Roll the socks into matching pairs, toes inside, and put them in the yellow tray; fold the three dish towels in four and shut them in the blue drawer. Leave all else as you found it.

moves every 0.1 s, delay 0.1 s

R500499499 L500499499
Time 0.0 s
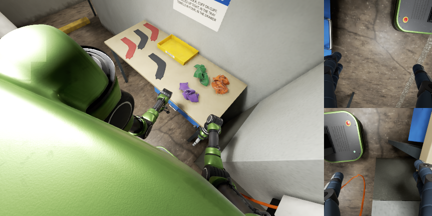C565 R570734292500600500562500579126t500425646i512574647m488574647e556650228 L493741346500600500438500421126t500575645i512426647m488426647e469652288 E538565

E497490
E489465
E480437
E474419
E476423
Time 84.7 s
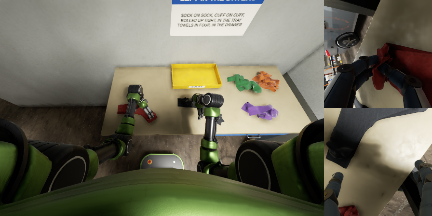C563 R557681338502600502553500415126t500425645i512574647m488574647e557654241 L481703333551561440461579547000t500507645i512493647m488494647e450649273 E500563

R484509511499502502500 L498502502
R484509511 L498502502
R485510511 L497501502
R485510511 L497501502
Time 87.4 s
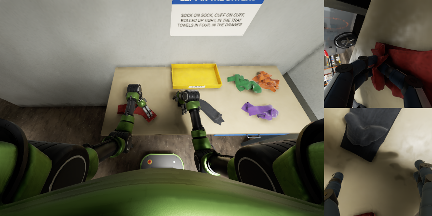C563 R535698355500600500551500414126t500425645i512574647m488574647e556653254 L479705337550562440460578548000t500507644i512491646m488492646e450648276 E500563

Lt500515501i500488500m500487500
Li500495500m500494500
Lt500508501m500498500
Lm500501500
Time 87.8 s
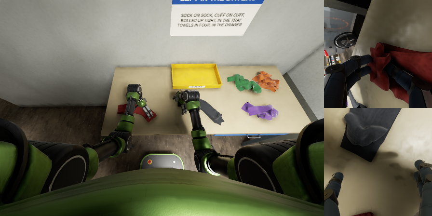C563 R535698355500600500551500414126t500425645i512574647m488574647e556653254 L479705337550562440460578548021t500518644i512480646m488480646e450648276 E500563

L500500499t500507502
L501500499
L501499498t500508502
L502499497t500508502
L502498497
L502498496t500507502
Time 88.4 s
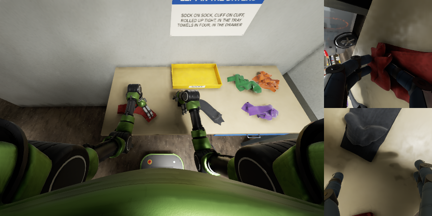C563 R535698355500600500551500414126t500425645i512574647m488574647e556653255 L479704336550563440460578548023t500521645i512481646m488481646e450648276 E500563

L502497496t500506502
L502497496t500505502
L502497496t500504502
hold
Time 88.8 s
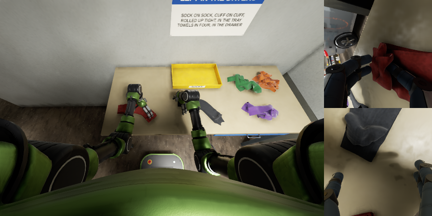C563 R535698355500600500551500414126t500425645i512574647m488574647e556653254 L479704336550563440460578548025t500523646i512481646m488481646e450649275 E500563

L499498500501500500500t500502501
L496499504502500501500t500501501
L493498508503500503500t500500501
L491497510504500504500t500499500
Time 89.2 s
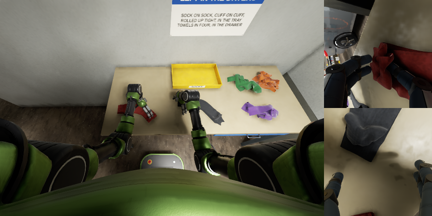C563 R535698355500600500551500414126t500425645i512574647m488574647e556653254 L479703336550563441459577549025t500524647i512481646m488481646e450649274 E500563

L493497508
L495498505t500498499
Lt500498499
Lt500498499
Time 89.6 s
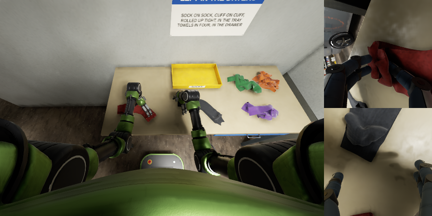C563 R535698355500600500551500414126t500425645i512574647m488574647e556653254 L477703339548567443457575551024t500522647i512481646m488481646e450648275 E500563

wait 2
L498498502503500502500t500503499i500497500m500496500
L496495505505500503500
L493493508508500506500t500503500i500497500
L491491509510500508500
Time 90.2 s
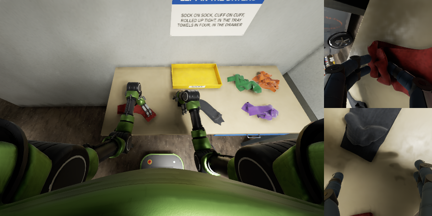C563 R535698355500600500551500414126t500425645i512574647m488574647e556653254 L476702340547568444456573553027t500523645i512479646m488479646e450648275 E500563

L493490507513500511500
L496489503514500512500
L502489496515500513500
L507488491516500513500
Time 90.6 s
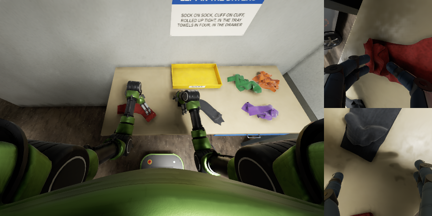C563 R535698355500600500551500414126t500425645i512574647m488574647e556653254 L474700342539579453449561561030t500524646i512477646m488477646e450650272 E500563

L511489486516500514500
L513490484517500514500
L514491482516500514500
L514492482516500514500
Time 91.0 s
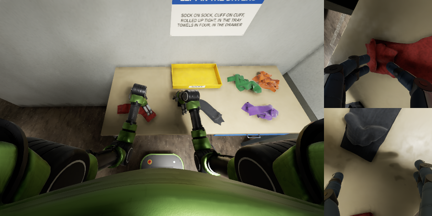C563 R535698355500600500551500414126t500425645i512574647m488574647e556653254 L476697340527591468442542570030t500524646i512477646m488477646e451652262 E500563

L512494484516500513500
L511496486517500513500
L509499487517500513500
L509500488517500514500
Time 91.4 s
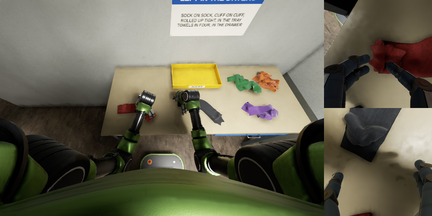C563 R535698355500600500551500414126t500425645i512574647m488574647e556653255 L480695335513598484437520575030t500524646i512477646m488477646e450653253 E500563

L508501489516500514500
L508502490516500514500
L507502491516501513500
L506503492515501512500
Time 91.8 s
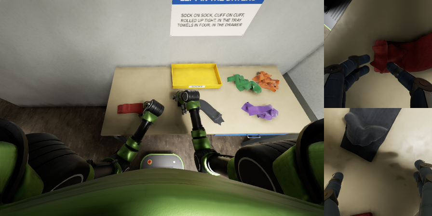C563 R535698355500600500551500414126t500425645i512574647m488574647e556653255 L482696333498600502436497576030t500524646i512477646m488477646e448654246 E500563

L505503494513501510500
L503503495510500508500
L502502497
hold
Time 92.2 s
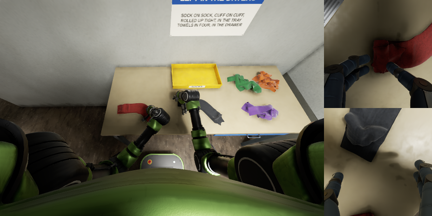C563 R535698355500600500551500414126t500425645i512574647m488574647e556653255 L483697331486598517438478575030t500524646i512477646m488477646e446654243 E500563

hold
hold
hold
Lt500508500i500491500m500492500
L498500500t500517500i500483500m500483500
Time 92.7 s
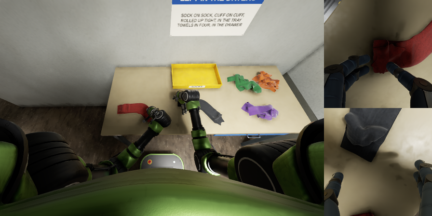C563 R535698355500600500551500414126t500425645i512574647m488574647e556653255 L484697331484597519438475574030t500524646i512477646m488477646e446654243 E500563

L497499502499500499500t500524500i500476500m500476500
L496499503t500521500i500478500m500478500
L495498504498500498500
L495498504498500498500
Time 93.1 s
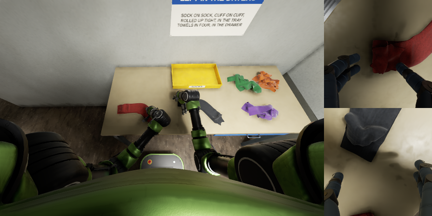C563 R535698355500600500551500414126t500425645i512574647m488574647e556653255 L483697331485597518438476575072t500546646i512456647m488456647e446654243 E500563

L494498505498500498500
L494498505498500498500
L494498505498500498500
L494498505498500498500
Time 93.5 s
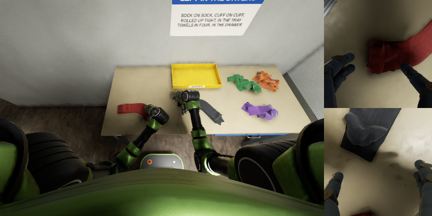C563 R535698355500600500551500414126t500425645i512574647m488574647e556653255 L481697333487598516437479575085t500551646i512449647m488449647e446654243 E500563

L494499505497500498500
L494499505497500498500
L494499505
L495498504498500498500
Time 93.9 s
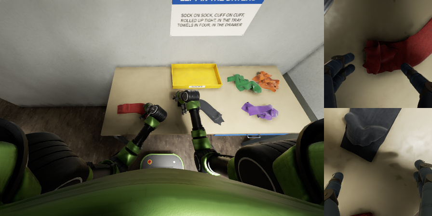C563 R535698355500600500551500414126t500425645i512574647m488574647e556653255 L480697335489599513437483576085t500551646i512449647m488449647e447654244 E500563

L495498504498500498500
L495498504498500498500
L496499503
L496499502499500499500
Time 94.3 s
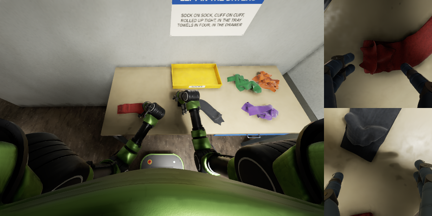C563 R535698355500600500551500414126t500425645i512574647m488574647e556653255 L478696336491599511437486576085t500551646i512449647m488449647e447654245 E500563

L498499501499500499500
hold
hold
hold
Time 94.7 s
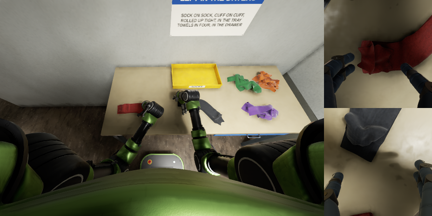C563 R535698355500600500551500414126t500425645i512574647m488574647e556653255 L477696337492599509436488576085t500551646i512449647m488449647e448654245 E500563

L499502499
L499505499
L499510499
L500513499
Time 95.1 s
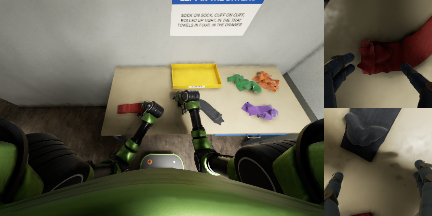C563 R535698355500600500551500414126t500425645i512574647m488574647e556653255 L477697337492599509437488576085t500551646i512449647m488449647e448654245 E500563

L500516499499500499500
L500518499
L500518499
L499517499
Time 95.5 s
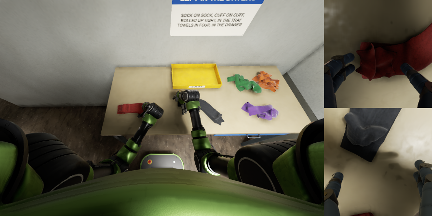C563 R535698355500600500551500414126t500425645i512574647m488574647e556653255 L477702337493599509437489576085t500551646i512449647m488449647e447654245 E500563

L499514499
L499511500
hold
hold
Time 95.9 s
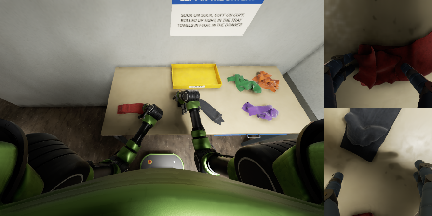C563 R535698355500600500551500414126t500425645i512574647m488574647e556653255 L477706337493599508437489576085t500551646i512449647m488449647e447654245 E500563

L500501499
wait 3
L501499498t500497500i500504500m500504500
L501499497502500501500t500489500i500512500m500512500
L502498497503500503500
L503498496505500504500t500489500i500512500m500512500
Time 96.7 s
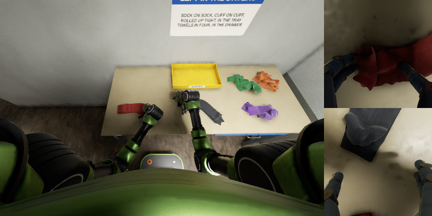C563 R535698355500600500551500414126t500425645i512574647m488574647e556653255 L477707337493599508436489576078t500548646i512453647m488453647e447654245 E500563

L504498496505500504500t500489500i500512500m500512500
L503498495505500504500t500488500i500512500m500512500
L503498495505500504500t500488500i500512500m500512500
L503498495505500504500t500487500i500512500m500512500
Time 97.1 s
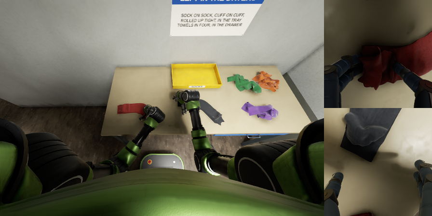C563 R535698355500600500551500414126t500425645i512574647m488574647e556653255 L478706336489598513437483576050t500534646i512467647m488467647e447654244 E500563

L503498496505500504500t500494500i500505500m500505500
L503498495505500504500t500492498i500506499m500506499
L503499495505500504500t500496500i500503500m500504500
L503499495505500504500t500494498i500504499m500504499
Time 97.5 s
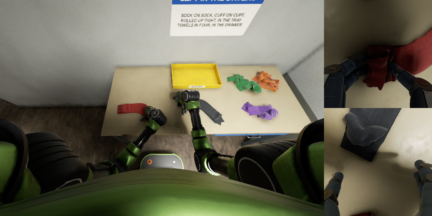C563 R535698355500600500551500414126t500425645i512574647m488574647e556653255 L479706335485597519438476575029t500523646i512477647m488477647e446654243 E500563

L503499495505500504500t500487495i500510497m500510497
L503499496505500504500t500498500i500502500m500502500
L503500496505500504500t500493498i500506499m500506499
L503500496504500504500t500506503i500498502m500498502
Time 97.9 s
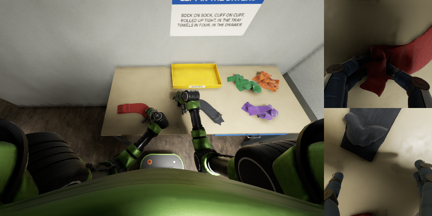C563 R535698355500600500551500414126t500425645i512574647m488574647e556653255 L480706334480595524439469573012t500513643i512484645m488484645e445654242 E500563

L503500495505500504500i500499501m500498501
L503500495505500504500
L503500495505500504500
L503500496505500504500
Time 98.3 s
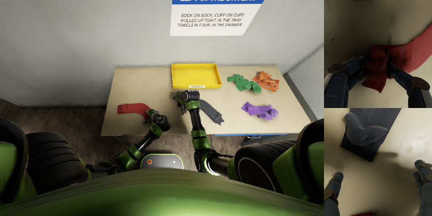C563 R535698355500600500551500414126t500425645i512574647m488574647e556653255 L481706333476593529441463571019t500518645i512482646m488483646e445654242 E500563

L503500496505500504500
L503501496505500504500
L503501496505500504500
L503501496504500503500
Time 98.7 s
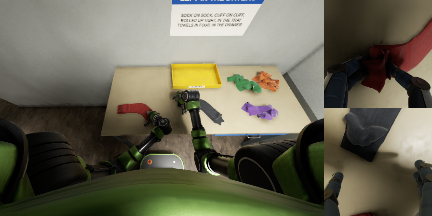C563 R535698355500600500551500414126t500425645i512574647m488574647e556653255 L481706332472590533442457569020t500519645i512482647m488482647e445654242 E500563

L502500496503500503500
L501500497
L501500498501500501500
L500500499
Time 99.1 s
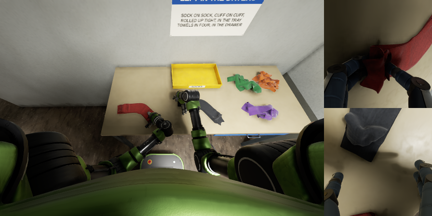C563 R535698355500600500551500414126t500425645i512574647m488574647e556653255 L482706331469588537444452568020t500519645i512482647m488482647e445654242 E500563

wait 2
Lt500495500i500505500m500505500
hold
Lt500495500i500505500m500505500
L500500499t500499500i500501500m500501500
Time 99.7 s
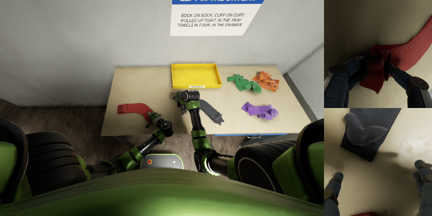C563 R535698355500600500551500414126t500425645i512574647m488574647e556653255 L482706331469588537444452567014t500516646i512485647m488485647e445654242 E500563

Lt500493497i500505498m500505498
Lt500499500i500501500m500501500
Lt500493497i500506498m500506498
Lt500488495i500509497m500509497
Lt500484492i500513495m500513495
Lt500486494i500511496m500510496
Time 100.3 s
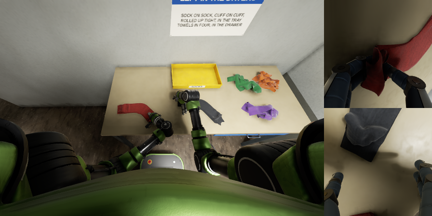C563 R535698355500600500551500414126t500425645i512574647m488574647e556653255 L482707331469588537444452567004t500511644i512490646m488490646e445654242 E500563

Lt500499500i500501500m500501500
Lt500495498i500504499m500504499
Lt500492497i500506498m500506498
Lm500506498
Lt500501501i500499501m500499501
Li500498501m500498501
Lt500502501
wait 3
Lt500499501i500501500m500501500
L499499499499500499500t500499500
L499498500497500497500
L499497501494500495500
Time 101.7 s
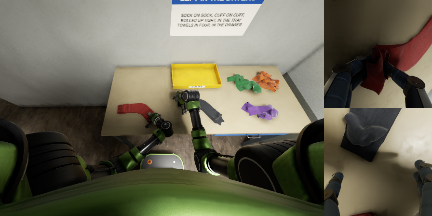C563 R535698355500600500551500414126t500425645i512574647m488574647e556653255 L482706331469588537444452567007t500513646i512488647m488488647e445654242 E500563

L499496501491500492500t500499500
L499496501491500492500
hold
Lt500499499i500501499
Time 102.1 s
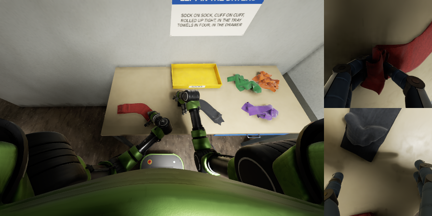C563 R535698355500600500551500414126t500425645i512574647m488574647e556653255 L482706331475592530441461571007t500513646i512488647m488489647e445654242 E500563

hold
L500499499t500499499
hold
Lt500496500i500503500m500504500
L499499499498500498500t500495500i500505500m500506500
L499498500495500496500t500495500
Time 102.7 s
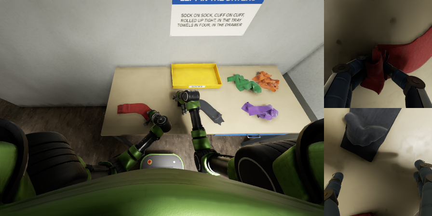C563 R535698355500600500551500414126t500425645i512574647m488574647e556653255 L482705332478594527440465572006t500512646i512489646m488489647e445654242 E500563

L498496501491500493500t500498499i500506499m500507499
L498495502488500490500i500507499m500508499
L497495502485500488500i500507499m500509498
L496495502483500486500t500497499i500507499
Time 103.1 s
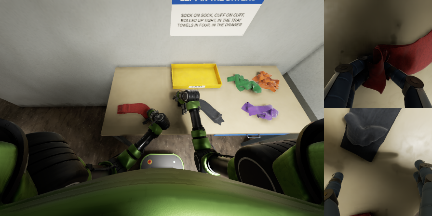C563 R535698355500600500551500414126t500425645i512574647m488574647e556653255 L482705332483596520438474574004t500513647i512491648m488492648e445654242 E500563

L496496503482500485500i500508499m500507498
L496496504482500485500t500491497i500507497m500508497
L496496504482500485500t500482492i500513493m500514493
L496496504482500485500t500474487i500519489m500521489
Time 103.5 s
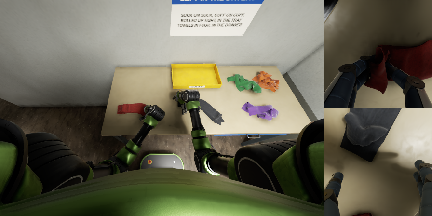C563 R535698355500600500551500414126t500425645i512574647m488574647e556653255 L481704332498600502436498577003t500514647i512493649m488494649e447654245 E500563

L496497504482500484500t500473485i500521488m500523487
L496498504482500484500m500523488
L495498505482500484500t500474486
L495499505482500485500
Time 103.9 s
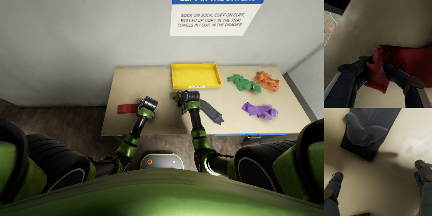C563 R535698355500600500551500414126t500425645i512574647m488574647e556653255 L480703333515597482438523575001t500512646i512493648m488494648e450654251 E500563

L495499505482500485500
L495500505482500485500
L495501505482500485500
L495501505482500484500
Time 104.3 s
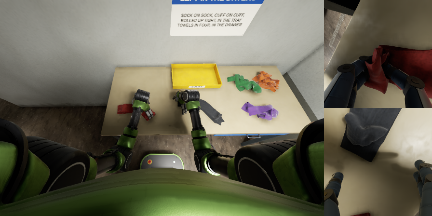C563 R535698355500600500551500414126t500425645i512574647m488574647e556653255 L479703334530588464443547568001t500512646i512493648m488494649e451653259 E500563

L495502505482500484500
L495503505482500485500
L495504505483500485500
L495504505484500486500
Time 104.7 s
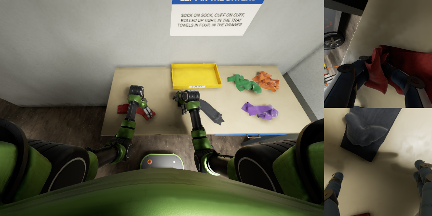C563 R535698355500600500551500414126t500425645i512574647m488574647e556653254 L478703336543573448453568556001t500511645i512492648m488494649e450650269 E500563

L496504504486500488500
L496503503489500491500
L498502501493500494500
hold
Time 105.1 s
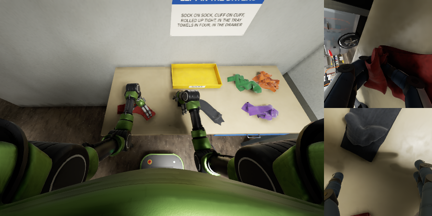C563 R535698355500600500551500414126t500425645i512574647m488574647e556653254 L477705337552557437463582544001t500511645i512492648m488494649e449647278 E500563

hold
hold
hold
L499500500506500505500t500476488
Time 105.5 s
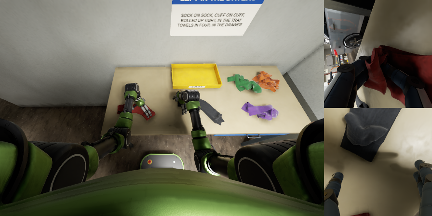C563 R535698355500600500551500414126t500425645i512574647m488574647e556653254 L477705337554554435466584542001t500511645i512492648m488494649e449647280 E500563

L499501501512500510500t500484492i500513492m500514491
L499501501517500514500t500503498i500495497m500494496
L498499501519500516500t500518501i500480499m500485498
L498498501520500517500t500522501i500480499m500478499
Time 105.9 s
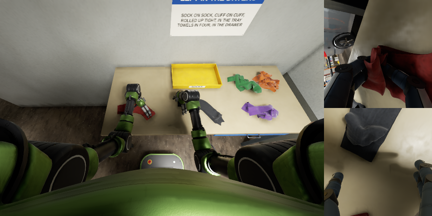C563 R535698354500600500551500414126t500425645i512574647m488574647e556653254 L476705338548566442458575551004t500512644i512489647m488490647e450648276 E500563

L498497502520500517500t500520501i500481500m500478500
L497498502520500516500t500518501i500491500m500487500
L497499503519500516500t500516501m500496500
L497499502517500514500t500515502
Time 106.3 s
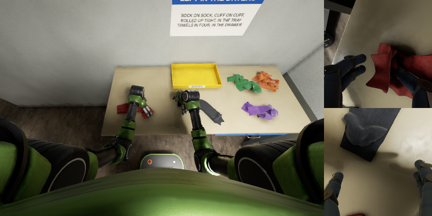C563 R535698355500600500551500414126t500425645i512574647m488574647e556653255 L475705340534584459446554565040t500527644i512470647m488469646e450651267 E500563

L497499502515500513500t500513502
L496499502512500510500
L496500502510500508500
L497500503508500506500t500504501
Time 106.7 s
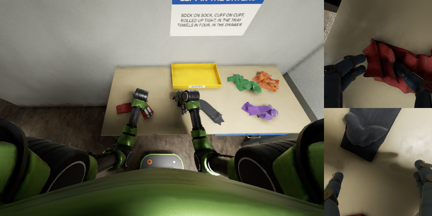C563 R535698355500600500551500414126t500425645i512574647m488574647e556653255 L474704341522594473440535572050t500537646i512470647m488470647e451653260 E500563

L497500503506500505500t500501501
L497500504505500504500t500499501
L496500503504500504500t500497500
L498500502503500503500t500496500
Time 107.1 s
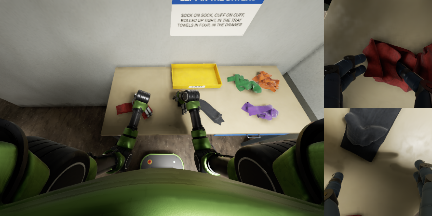C563 R535698355500600500551500414126t500425645i512574647m488574647e556653255 L473704342517596480438526574051t500538646i512470647m488470647e451653257 E500563

Lt500495499
L500499500502500501500t500495499
L499499499501500501500
hold
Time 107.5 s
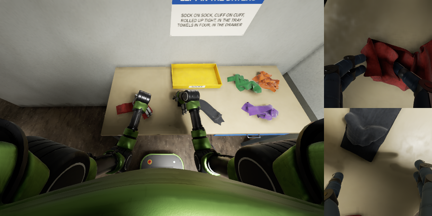C563 R535698355500600500551500414126t500425645i512574647m488574647e556653255 L473704343515597482438523575046t500533646i512470647m488470647e451653257 E500563

hold
Lt500499500
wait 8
L500495499501500500500
L501490499501500501500
L501484499502500502500
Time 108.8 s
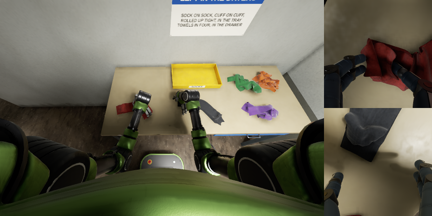C563 R535698355500600500551500414126t500425645i512574647m488574647e556653255 L472704343514597482438523575044t500531645i512470647m488470647e451653257 E500563

L501480499503500503500
L500479499504500503500
L501481498505500504500
L502485495508500506500
